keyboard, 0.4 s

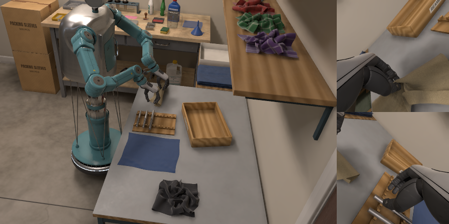R -38 1048 1526, 0 100 0, 99 0 -13, 24, tips 15 27 124, 21 67 125, 4 66 125. L 29 1095 1753, 3 100 0, -99 3 13, 2, tips 15 -37 124, 21 -54 126, 4 -53 126. Base. Camera 1960, 4 59 80, 100 -6 0

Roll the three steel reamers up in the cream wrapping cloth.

L> a2 f2 l1 x1
